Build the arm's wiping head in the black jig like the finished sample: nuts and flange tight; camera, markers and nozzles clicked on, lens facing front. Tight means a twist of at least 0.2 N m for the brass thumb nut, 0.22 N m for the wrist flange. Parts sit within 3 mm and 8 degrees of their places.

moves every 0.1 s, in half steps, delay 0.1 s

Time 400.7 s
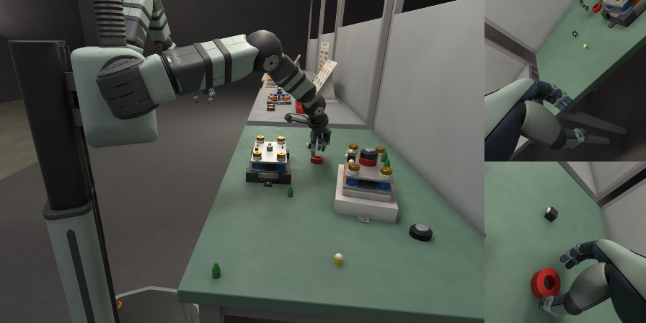C522 R564586500500600500560500580056t512505604i520573605m505574605r492534556e508505433 L457556573500600500400500498037t512485605i520436605m505436605r492466555e416456536

hold
hold
R500508494
R500518494
R502526494
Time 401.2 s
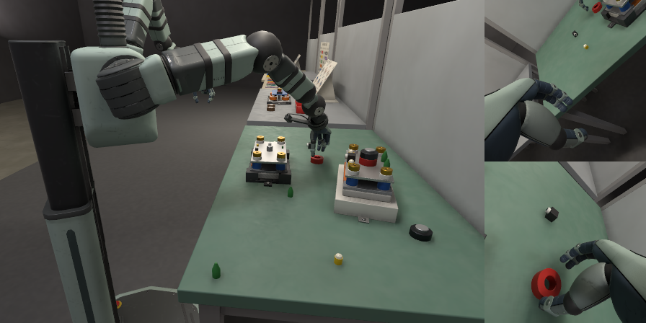C522 R564586500500600500560500580056t512505604i520573605m505574605r492534556e508505433 L457556573500600500400500498037t512485605i520436605m505436605r492466555e416456536

R500526496t500503500i500497500m500498500
R498522496t500506500i500494500m500495500
R498514498t500506500i500494500m500491500
R498508498t500505500i500494500m500495500
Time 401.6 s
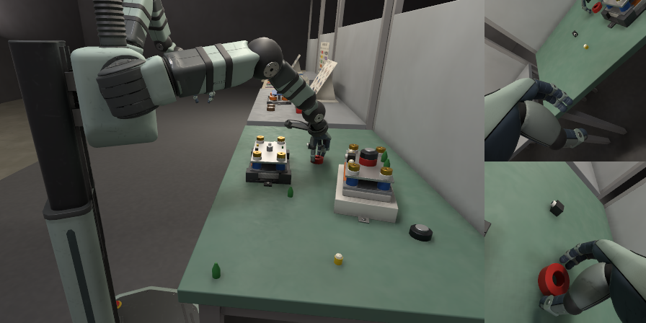C522 R565591500500600500560500580051t512507604i520571605m505572605r492534556e509508433 L457556573500600500400500498037t512485605i520436605m505436605r492466555e416456536

Rt500504500i500495500m500495500
Rt500504500i500496500m500496500
R500500496t500501500i500500501m500499500
Rt501505500i499498500m500498499r500500499
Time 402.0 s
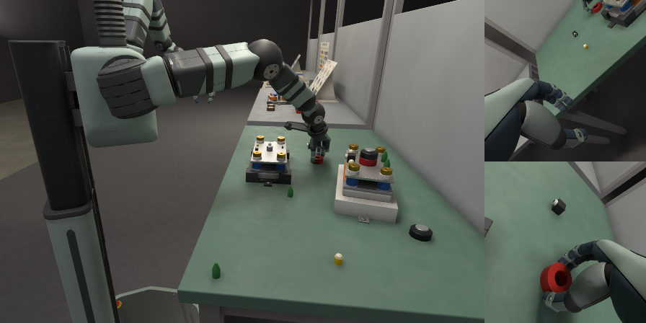C522 R565592500500600500560500580040t512512604i520565605m505565606r492534556e509509434 L457556573500600500400500498037t512485605i520436605m505436605r492466555e416456536

Rt501510499i499496500m500496499r500500498
Rt501514498i499493499m500493498r500500497
hold
Rt500514497i500492498m500492498r500500498
Rr500500498
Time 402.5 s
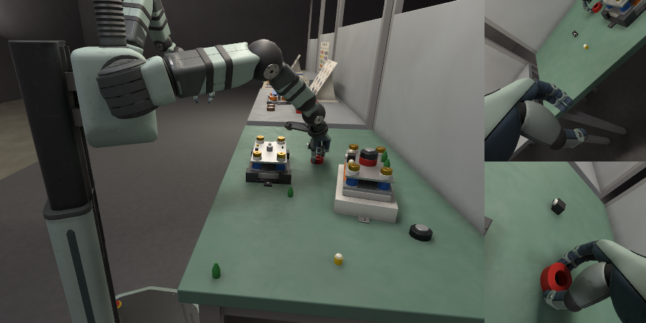C522 R565592500500600500560500580037t513514604i520564605m505565605r492534553e509509433 L457556573500600500400500498037t512485605i520436605m505436605r492466555e416456536

R498498496i499492499r500500498
Ri499493499r500500498
hold
Rt501514498r500500498
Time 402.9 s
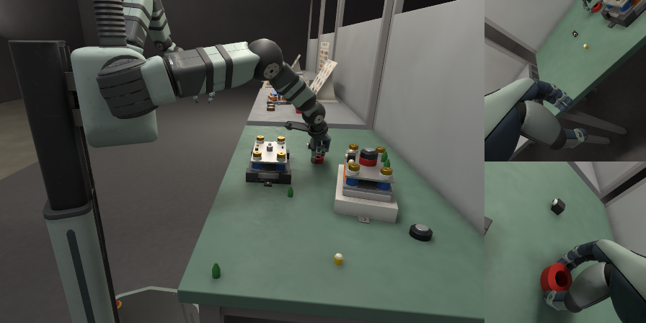C522 R565592500500600500560500580037t512514604i520563605m505564605r492534551e509509433 L457556573500600500400500498037t512485605i520436605m505436605r492466555e416456536

R492486495
R481456491500498500500
R463432485500496500500i499494499r500501499
R436426474500494500500t501513498m500493499r500501499
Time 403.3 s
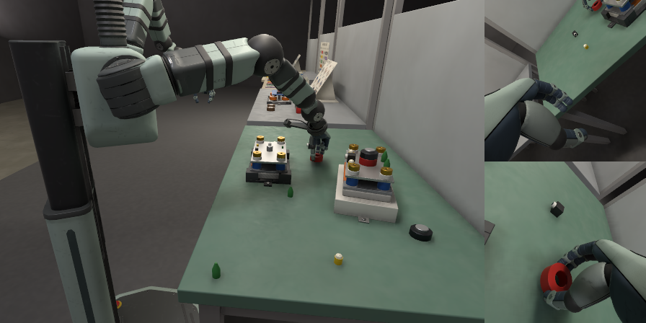C522 R563588499500600500559500580037t512514604i520563605m505564605r492534549e509505432 L457556573500600500400500498037t512485605i520436605m505436605r492466555e416456536

R417430466500492500500t501512498
R409434464500492500500m500494499r500501499e476416446
R407440464500492502500t501511498i500495499
R407444462500492502500
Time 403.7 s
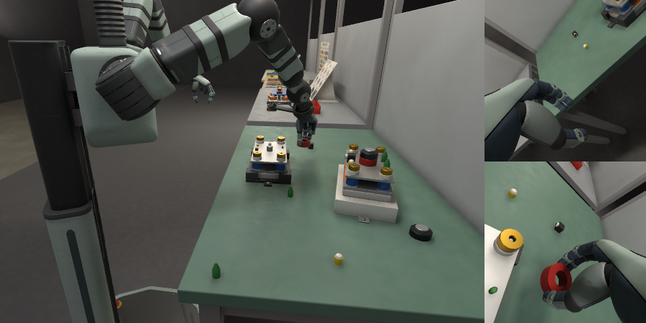C522 R548573494501600500555499583037t512514604i520563605m505564605r492535548e504486422 L457556573500600500400500498037t512485605i520436605m505436605r492466555e416456536

R405452463500492502500t501510499r499501499
R403464463500492500500
R420486468498494500500t501511499
R448516480498494502500
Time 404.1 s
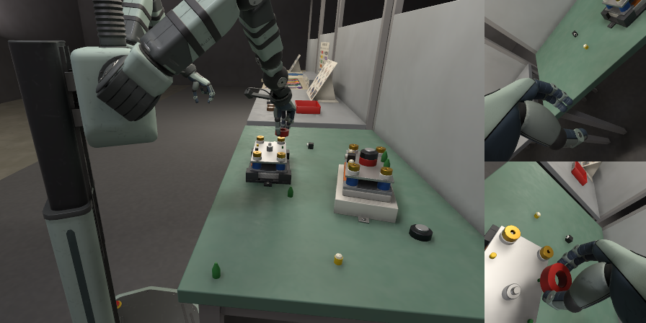C522 R528563487501600501550499586037t513514604i520563605m505564605r491536547e497472412 L457556573500600500400500498037t512485605i520436605m505436605r492466555e416456536

R475528490500494502500
hold
hold
hold
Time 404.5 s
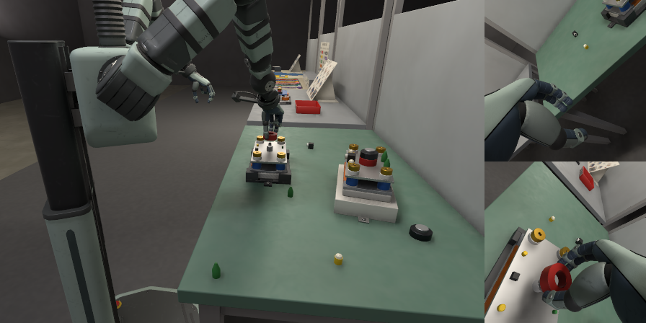C522 R521566484500600501547500588037t513514605i520563605m505564605r491536547e497472411 L457556573500600500400500498037t512485605i520436605m505436605r492466555e416456536

Rt501510499i499496500m500495499
R498506496
R498514496
R498522496t500509499
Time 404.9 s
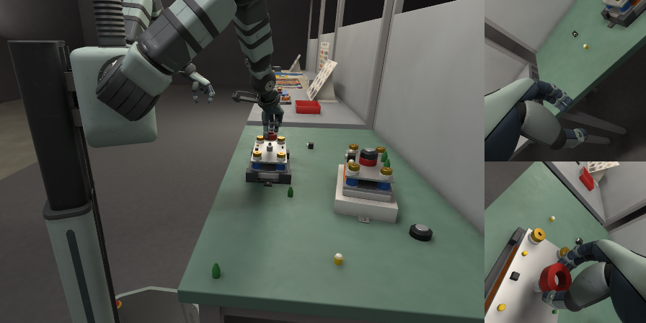C522 R521566484500600501547499588037t513514605i520563605m505564605r491536547e497472411 L457556573500600500400500498037t512485605i520436605m505436605r492466555e416456536

R498528498t500508499i500496500m500496499
R500530498t500507499i500497500r501500501
R500526498
R498518496t500506499r500499502
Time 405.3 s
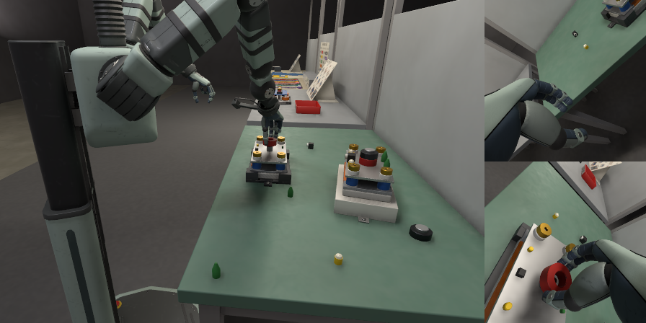C522 R521571484500600500547500588038t513514605i520564606m505564605r491536547e499475413 L457556573500600500400500498037t512485605i520436605m505436605r492466555e416456536

Rm500497499
R498504496t500507499
Ri499496499m500496499r500500501
Rt500505499i499496499
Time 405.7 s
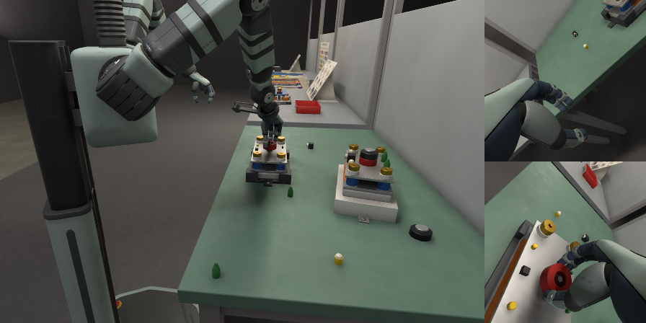C522 R521574484500600501547500588037t513514604i520563606m506564605r491535549e500476413 L457556573500600500400500498037t512485605i520436605m505436605r492466555e416456536

Rt500506499m500495499
Rt500510499i499495499m500493499
R500508496t501513498i499494499r500500499
R500516496t501510499i500495499m500494499
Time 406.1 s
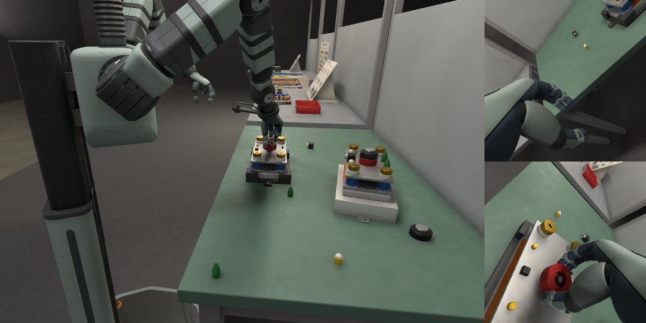C522 R521574484500600501547500588037t513514604i520563605m506564605r491535549e500476413 L457556573500600500400500498037t512485605i520436605m505436605r492466555e416456536

R500516498t500503500i500498500m500498500
R500510498t500499500i500501500m500500499r500500501
R498506496t500499500m500501500r500500501
R498504496t500499500i500501500m500501500
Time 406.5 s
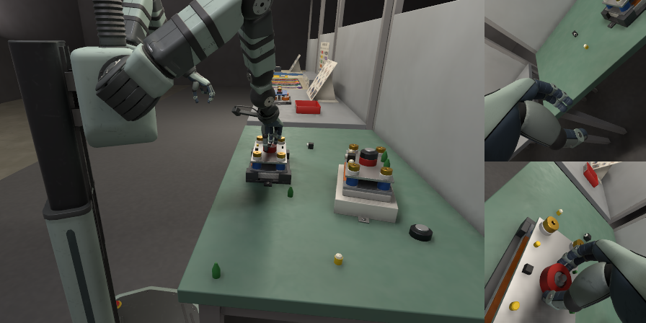C522 R521576484500600500547500588039t513513605i520564605m506565606r491535548e501477414 L457556573500600500400500498037t512485605i520436605m505436605r492466555e416456536

Rt500499500i500501500m500501500
Rt500497500i500503500m500503500
Rt500494500i499509500m500507500r500499502
Ri500508500r500499504
Ri500505500r500499504
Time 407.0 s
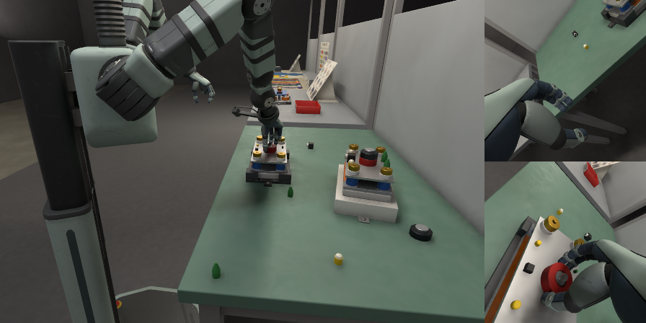C522 R521577484500600500547500588046t513510605i520568606m506569606r491535550e501478414 L457556573500600500400500498037t512485605i520436605m505436605r492466555e416456536

Rr500499504
R500484496t500498500i500501500m500501500
R502450494500502500500
R508428477500506500500e471458456
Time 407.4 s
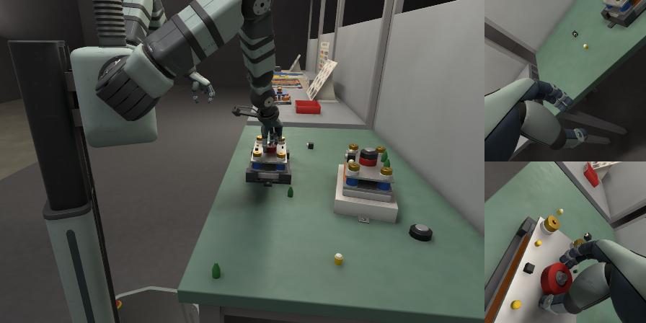C522 R521576484500600500547500588054t513506605i520573606m506573606r491534554e500477414 L457556573500600500400500498037t512485605i520436605m505436605r492466555e416456536

R520428446500512500500r500500501e471462432
R532444418500514500500
R539462403500516500500
R543480397500516500500
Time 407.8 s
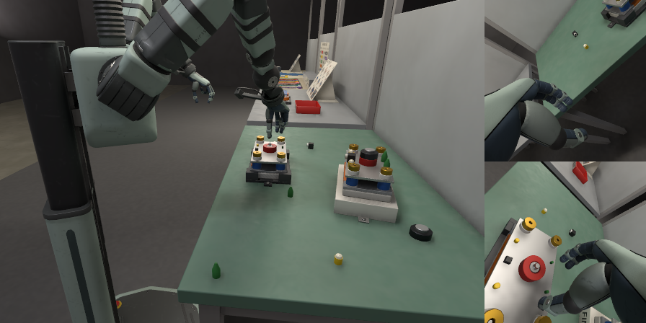C522 R525561475500600501553499585056t513505605i520574606m506573606r491534555e494469401 L456556573500600500400500498037t512485605i520436605m505436605r492466555e416456536

R545490397500516500500
R545494397500514500500
R545496399498514500500
R549496400498516500500
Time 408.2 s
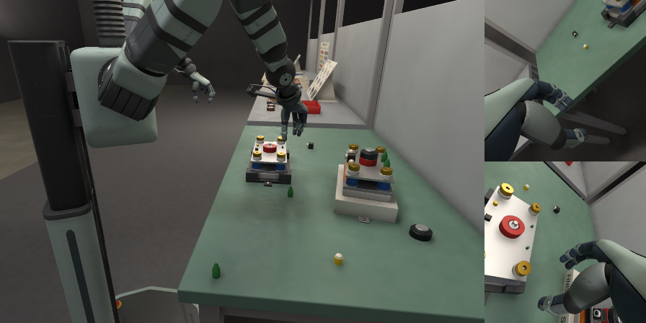C522 R534558453500600501562499578056t513505605i520574606m506573606r491534556e490470383 L457556572500600500400500498037t512485605i520436605m505436605r492466555e416456536

R557496402500516500500e486520439
R564498405500516498500e490524447
R568498409500516498500
R572496415498516500500
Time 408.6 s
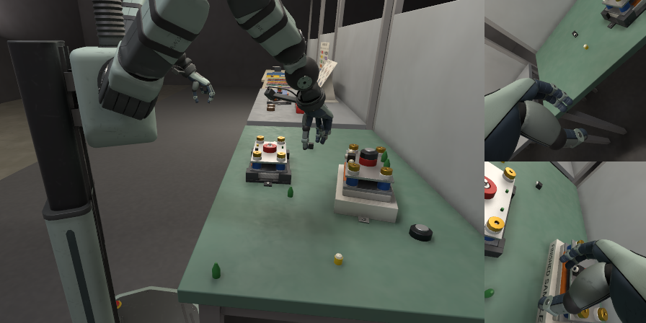C522 R545557433500600501571499571056t513505605i520574606m506573606r491534556e487474370 L457556572500600500400500498037t512485605i520436605m505436605r492466555e416456536

R577496420498516500500
R581496426500516500500
R583496432500516498500
R588500434500516498500
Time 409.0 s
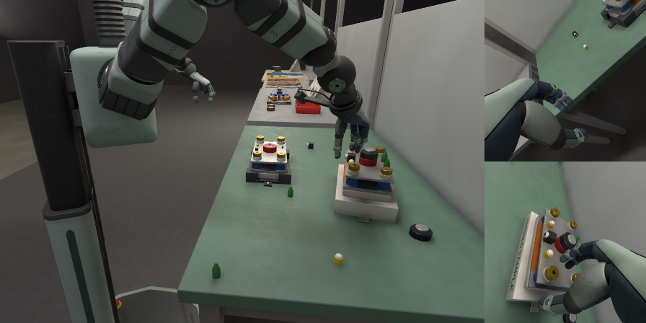C522 R561556416500600501578500562056t513505605i520574606m506573606r491534556e488478367 L457556572500600500400500498037t512485605i520436605m505436605r492466555e416456536

R590504436500516500500
R588516438500514500500
R584532442500514498500
R577552449500516498500
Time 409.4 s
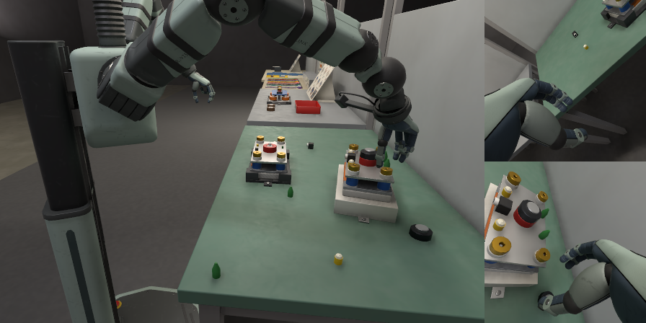C522 R580557402499600501585500553056t513505605i520574606m506573606r491534556e496484370 L457556572500600500400500498037t512485605i520436605m505436605r492466555e416456536

R563572457500516498500
R546586469500516498500
R527592480500516498500
R511582489500516498500
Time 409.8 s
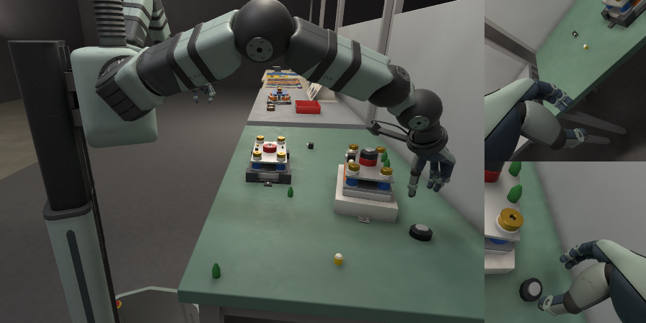C522 R594571392500600501590500543056t513505605i520574606m506573606r491534556e506497375 L457556572500600500400500498037t512485605i520436605m505436605r492466555e416456536

R504562496500516498500
R500538498500514498500
hold
R496504502500502500500
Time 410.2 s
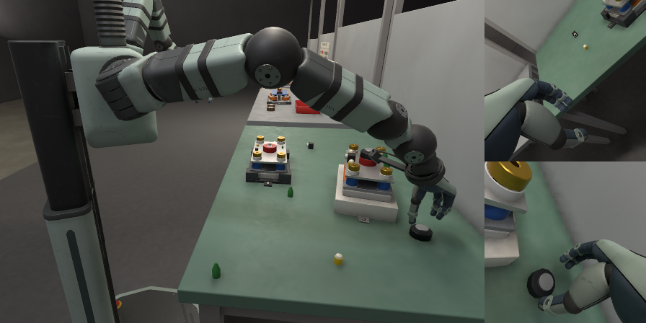C522 R596585390500600500594500533056t513505605i520574606m506573606r491534556e509505377 L457556572500600500400500498037t512485605i520436605m505436605r492466555e416456536

hold
hold
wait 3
R496500502
hold
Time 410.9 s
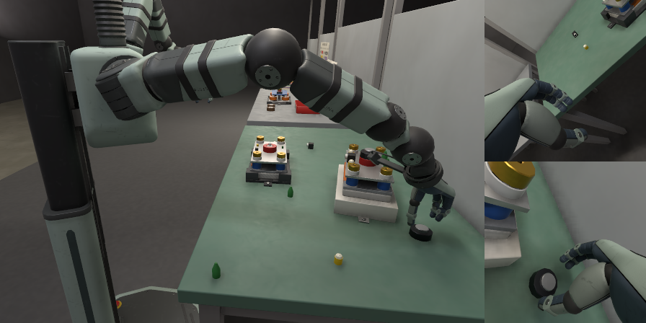C522 R596585391500600500595500532056t513505605i520574606m506573606r491534556e509506377 L457556572500600500400500498037t512485605i520436605m505436605r492466555e416456536

hold
hold
R500510498
R500522498
R498530498
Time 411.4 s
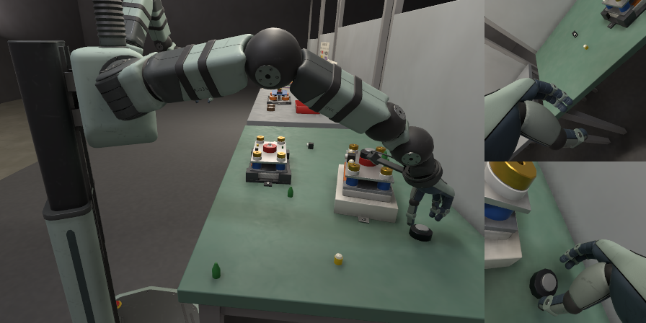C522 R596585391500600500595500532056t513505605i520574606m506573606r491534556e509506377 L457556572500600500400500498037t512485605i520436605m505436605r492466555e416456536

R500530498t500501500i500499500m500498500
R498526498t500505500i500496500m500495500
R498520500t500508500i500492500m500491500
Rt500510500i500490500m500495500
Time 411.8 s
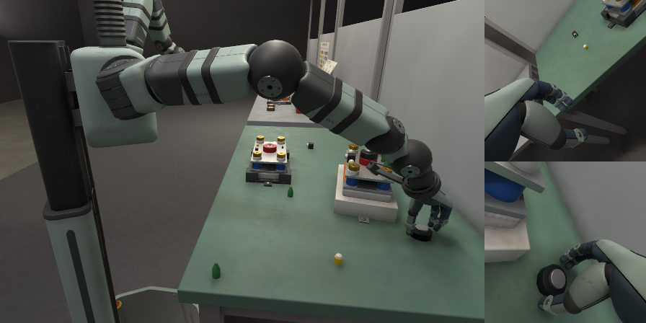C522 R596592390500600500595500532054t513506605i520573606m506572606r491534556e510510378 L457556572500600500400500498037t512485605i520436605m505436605r492466555e416456536

Rt500504500i500495500m500494500
R496500500t500503500i500496500
Rt500503499m500497499r500500499
Rt500509498i499496499m500496498r500500498
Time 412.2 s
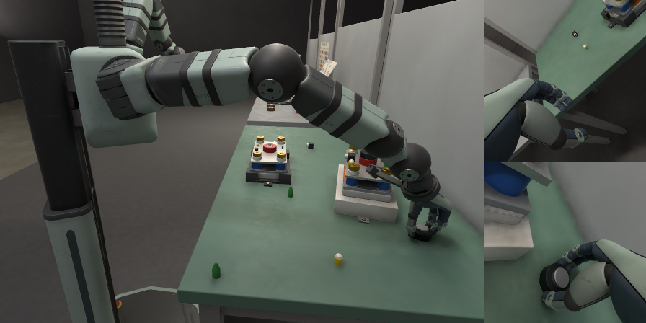C522 R596593391500600500595500532040t513512605i520565606m506565606r491534556e510511378 L457556572500600500400500498037t512485605i520436605m505436605r492466555e416456536

Rt501514498i499494499m499494498r500500497
R498500500
Rt501514498i499492499m500492499r500500498
R498494500500498500500t501514498r500500498
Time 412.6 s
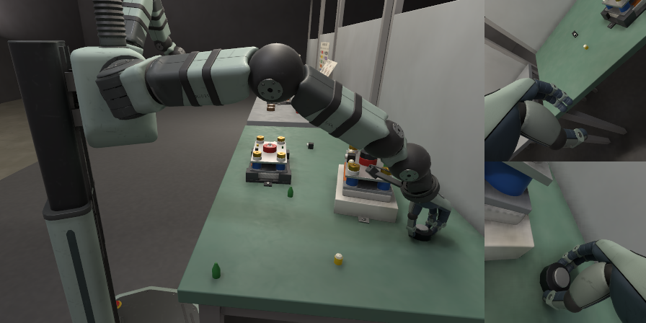C522 R596593391500600500595500532037t513514604i520564605m505564605r491534553e510511378 L457556572500600500400500498037t512485605i520436605m505436605r492466555e416456536

R498462500500494500500r500500498
R498426500500486500500r500500498
R496398500500480498500
R492388503500476500500t501513498m500494498r500501498
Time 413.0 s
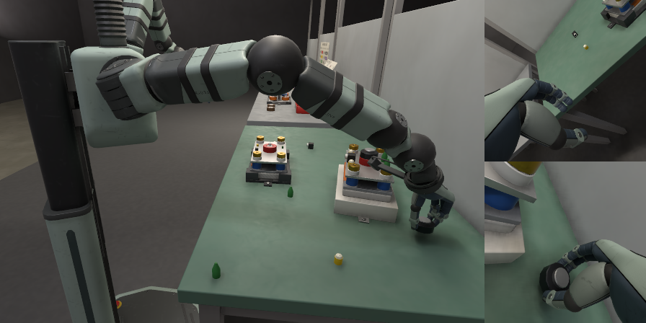C522 R596585391500600500593500537037t513514604i520564605m505563606r491534551e509507377 L457556572500600500400500498037t512485605i520436605m505436605r492466555e416456536

R487388513500474500500t500512498i500493499r500501498
R480392525498472500500i500494499r500501498
R463408543498472500500r500501498e474444498
R448422560500472500500
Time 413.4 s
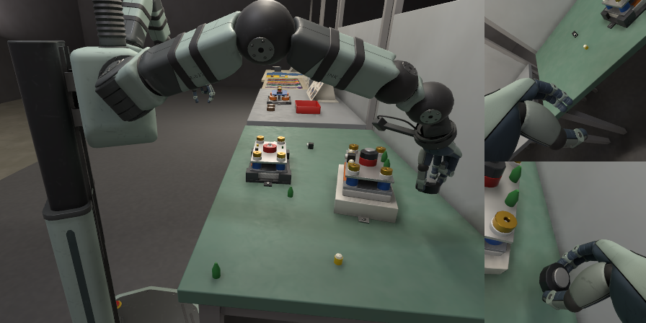C522 R594563393501600500585499553037t513514604i520564605m506563605r491535549e505494376 L457556572500600500400500498037t512485605i520436605m505436605r492466555e416456536

R435448573500472502500
R430472581500474502500
R426496587500474500500
R426508587500472500500
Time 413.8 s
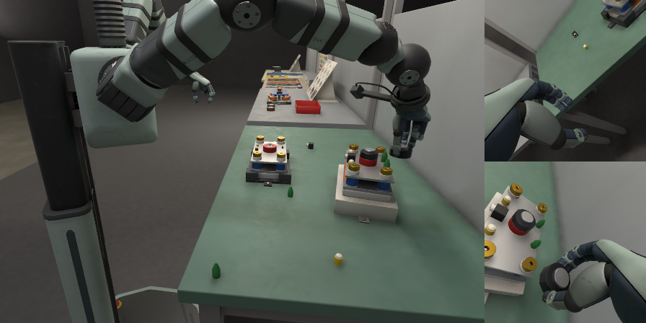C522 R582551408500600500572500569037t512514604i520564605m506563605r491535547e498483375 L457556572500600500400500498037t512485605i520436605m505436605r492466555e416456536

R426514587500472502500
R426514587502472502500
R424514588502472500500t502512498r500501500
R424516586500474500500e501490516
